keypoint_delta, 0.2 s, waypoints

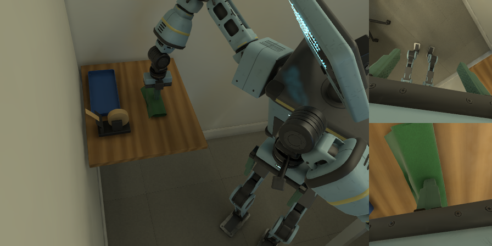R -33 931 976, -1 100 0, 97 1 26, 0. L 265 628 377, 0 100 0, -76 0 64, 110. Base. Camera 963, 7 74 66, 100 -10 0

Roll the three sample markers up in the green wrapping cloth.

R514502504497500499506500502 L500500500 B500500500
